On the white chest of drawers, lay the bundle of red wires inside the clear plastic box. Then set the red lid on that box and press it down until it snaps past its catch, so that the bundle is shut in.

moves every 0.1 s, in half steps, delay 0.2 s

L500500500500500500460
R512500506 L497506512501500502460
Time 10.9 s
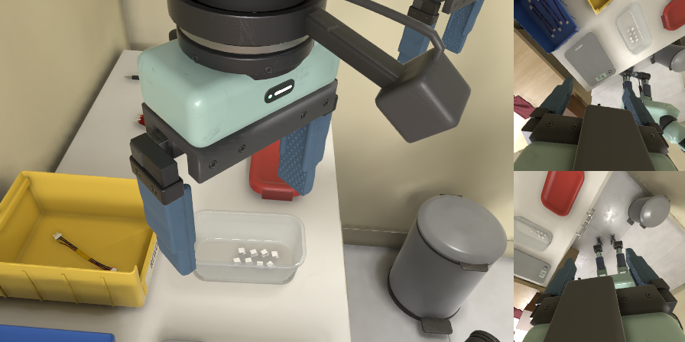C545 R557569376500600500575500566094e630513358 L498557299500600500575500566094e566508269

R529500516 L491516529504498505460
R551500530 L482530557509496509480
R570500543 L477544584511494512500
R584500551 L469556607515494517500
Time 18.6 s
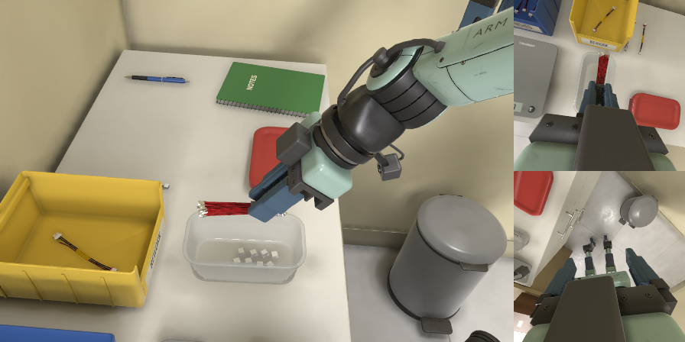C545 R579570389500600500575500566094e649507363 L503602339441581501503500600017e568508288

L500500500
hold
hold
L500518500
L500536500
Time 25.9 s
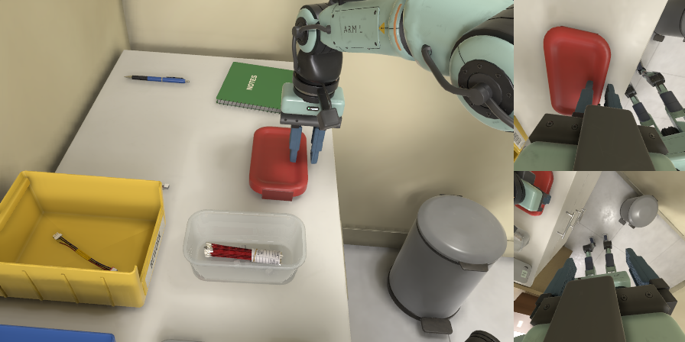C545 R579569389500600500575500566094e649507363 L524626389499600494600500494025e555542329

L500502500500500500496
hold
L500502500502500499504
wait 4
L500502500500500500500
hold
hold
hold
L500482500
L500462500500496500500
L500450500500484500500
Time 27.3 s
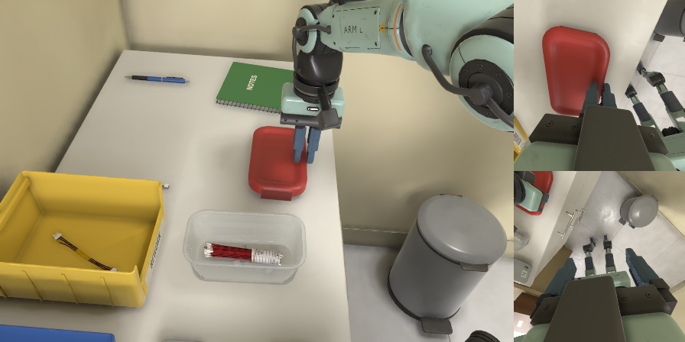C545 R579569389500600500575500566094e649507363 L524626389499600494600500493011e555542329

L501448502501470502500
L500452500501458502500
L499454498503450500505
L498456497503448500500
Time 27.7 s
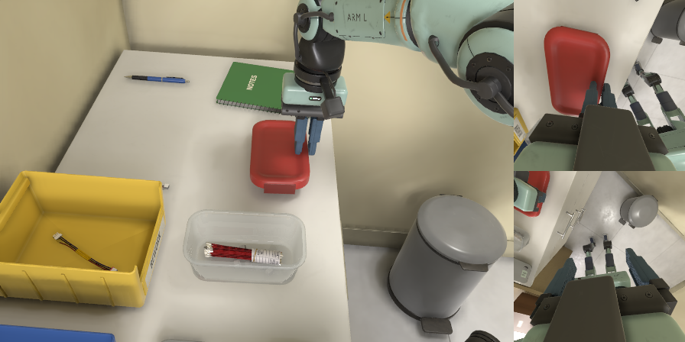C545 R579569389500600500575500566094e649507363 L524621389499600494600501499013e555539328

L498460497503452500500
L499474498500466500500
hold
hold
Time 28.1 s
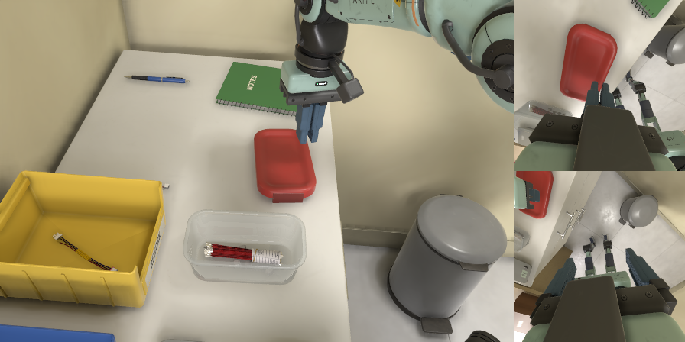C545 R579569389500600500575500566094e649507363 L524614388500600496597501525008e557536326

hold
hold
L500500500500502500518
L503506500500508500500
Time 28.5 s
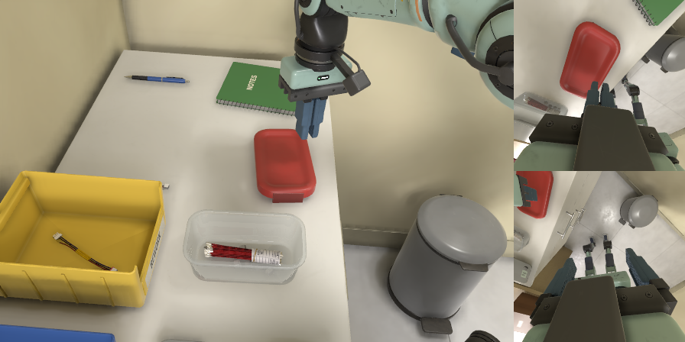C545 R579570389500600500575500566094e649507363 L524612388501600495594501533008e557536326

L503514500500516500500
L507524500499526498500
L508532501499534498500
L510542500499538498500
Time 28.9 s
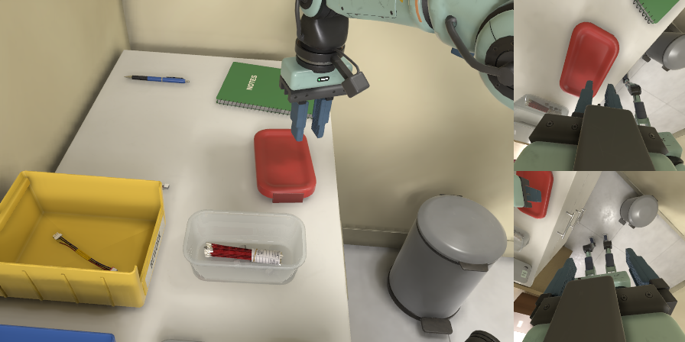C545 R579569389500600500575500566094e649507363 L524613388500600495596501529026e557536327

L508548501499534498500
L507550500499524498500
L504548499
L502542499
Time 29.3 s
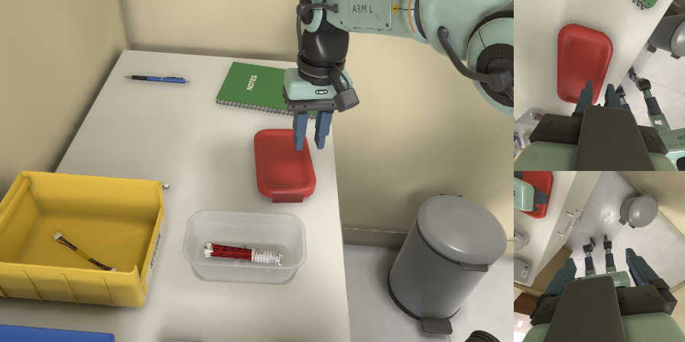C545 R579570389500600500575500566094e649507363 L526619388501600494599500511026e556538327

L500536497
L500524497
hold
hold
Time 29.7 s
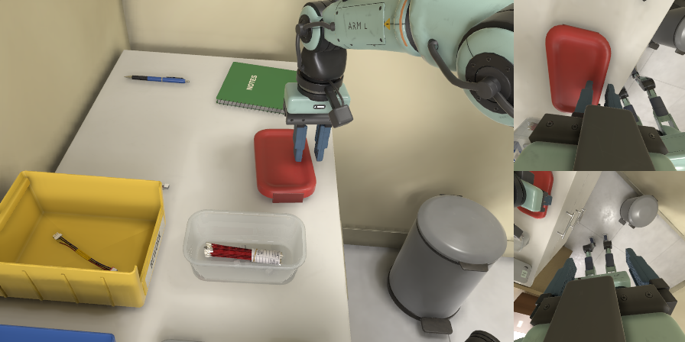C545 R579570389500600500575500566094e649507363 L526626388501600494600500507026e555540328

hold
L500502500500500500483
hold
hold
hold
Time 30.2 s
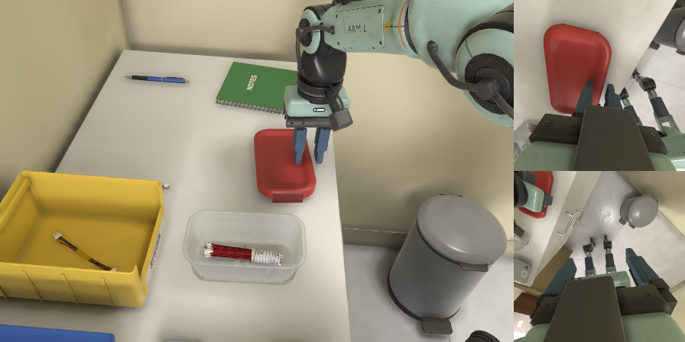C545 R579570389500600500575500566094e649507363 L526626388500600494600500507021e555540328

hold
L500502500500500500496
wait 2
L500484500
L500466500
L500452500500488500500
L500448500500476500500
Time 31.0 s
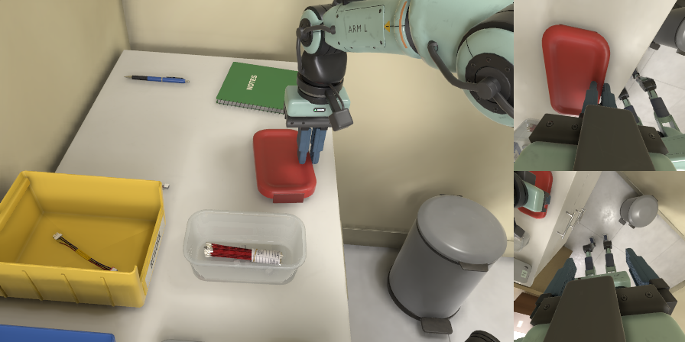C545 R579570389500600500575500566094e649507363 L526626388500600494600500507011e555540328

L500452500500462500500
L500452500501454502500
L499454498501450502500
L495454496501450502500
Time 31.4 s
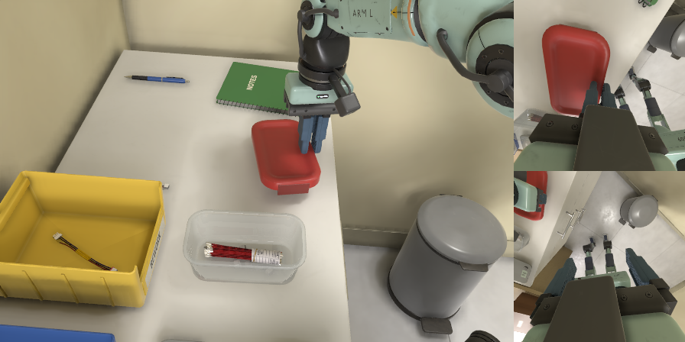C545 R579569389500600500575500566094e649507363 L526619388501600494599500516011e556538327

L494458495501450502500
L493460493501450502500
L491464491501450502500
L489466488501450502500
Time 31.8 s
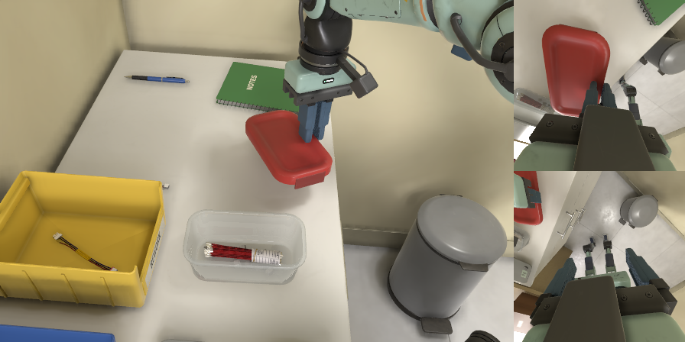C545 R579570389500600500575500566094e649507363 L525612388501600495591501541011e558535326

L486468488501450502500
L483468487501448502500
L482472486501448502500
L480476482501448502500
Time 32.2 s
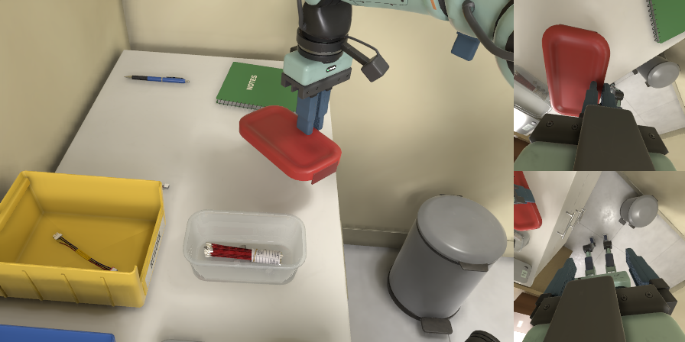C545 R579570389500600500575500566094e649507363 L524607386501600496577501563011e559532324

L478478479501450502500
L476480478501450502500
L475482476501450502500
L474486474501450502500
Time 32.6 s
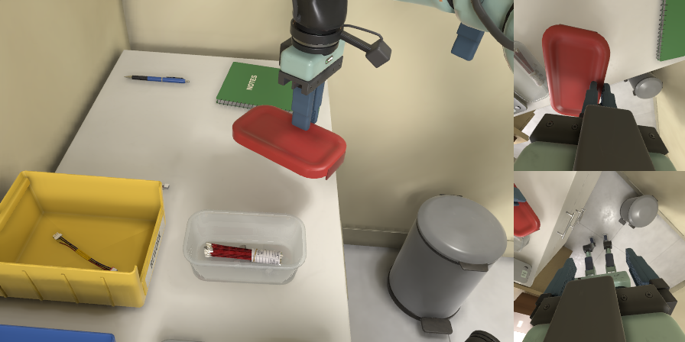C545 R579570389500600500575500566094e649507363 L521603384501600498558501582011e559530323

L470488472502450503500
L469490471502450503500
L468494469501450502500
L469496471501454502500
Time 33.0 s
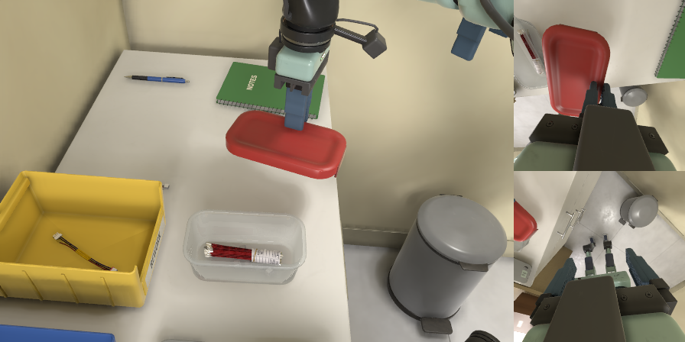C545 R579570389500600500575500566094e649507363 L517601380501600499534501594011e559529320

L472496476501462502500
L480498482501472502500
L489498488500482500500
hold
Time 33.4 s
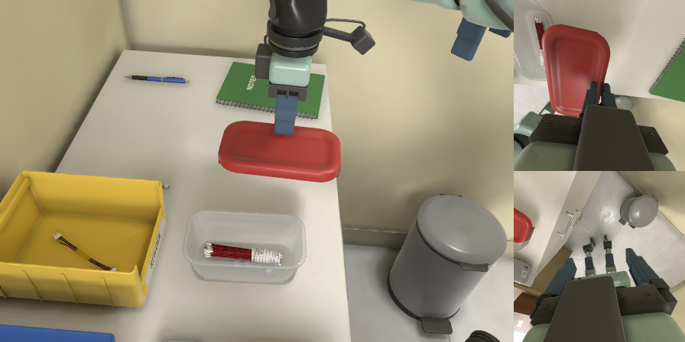C545 R579570389500600500575500566094e649507363 L512600376500600500510500599011e558527318

L498500497
hold
hold
hold
